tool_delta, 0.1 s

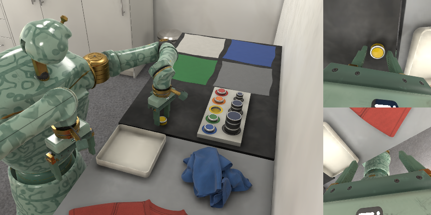R -245 640 577, 0 100 0, -60 0 -80, 110. L -2 748 903, 0 100 0, -60 0 -80, 52. Base. Camera 1553, 0 61 79, 100 0 0

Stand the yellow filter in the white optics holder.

R500500500 L501500500500500500497 B500500500
